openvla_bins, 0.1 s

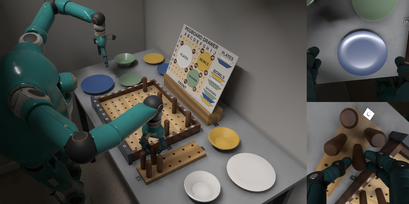R 1 194 1148, 1 78 62, -92 -24 31, 22, tips 0 -19 146, 12 19 147, -12 20 147. L -284 -251 1621, 2 78 62, 32 59 -74, 126, tips 0 75 145, 12 -74 147, -12 -74 147. Base. Camera 974, -2 -78 -62

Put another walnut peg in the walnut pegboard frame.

128 128 128 128 128 128 8 128 131 128 128 125 128 128 126 128 128 128 128 128 128 128 255 128 128 128 128 128 128 128 128 128 128 128 128
